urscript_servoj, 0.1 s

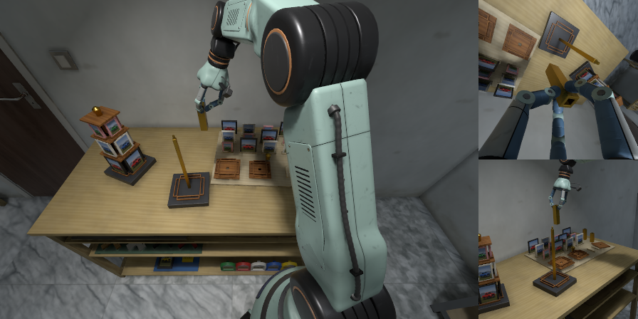R joints 15 24 75 22 72 -76, 575 -63 395, 18 29 -94, 54 77 35, 13, tips 0 -4 145, 18 10 146, -16 9 146. Torso joints 312. Base. Head -34 47. Camera 35 165 764, 56 -38 -74, -56 -83 0
servoj([0.2593, 0.4129, 1.3005, 0.3781, 1.2556, -1.3248])
rq_move(232)
set_thumb([0.000, -0.004, 0.145])
set_index([0.018, 0.010, 0.146])
set_middle([-0.016, 0.009, 0.146])
set_torso([0.312])
set_base([0.000, 0.000, 0.0000])
set_head([-0.5930, 0.8257])

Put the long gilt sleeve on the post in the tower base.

servoj([0.1685, 0.4007, 1.2492, 0.3878, 1.2980, -1.2876])
rq_move(255)
set_thumb([0.000, 0.002, 0.141])
set_index([-0.006, 0.002, 0.134])
set_middle([0.006, 0.003, 0.134])
set_base([0.000, 0.000, -0.0001])
